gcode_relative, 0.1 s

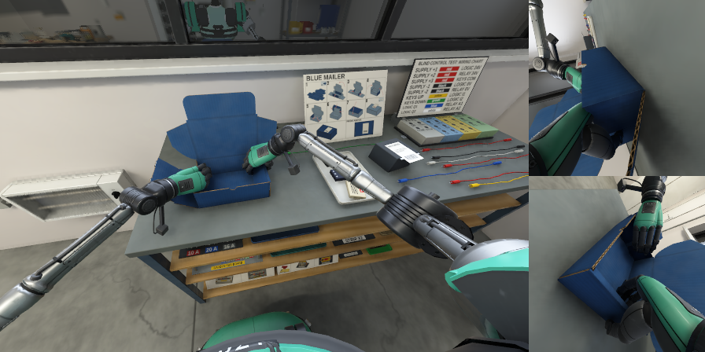R 595 -103 31, 39 -8 -92, 3 100 -8, 40, tips 16 23 124, 21 78 125, 4 79 125, -12 75 122, -28 77 109. L 583 119 45, 87 3 -49, -3 100 1, 0, tips 18 -47 119, 22 -59 123, 4 -59 121, -12 -71 122, -28 -73 109. Base. Head -12 41. Camera 115 -17 497, 68 -15 -71, -20 -98 2

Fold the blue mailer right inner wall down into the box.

T1 G91 G1 X-0.5 Y-1.8 Z0.2 A0.6 B0.0 C0.6 S33.8
T1 M100 (thumb) 0.0 1.1 0.0
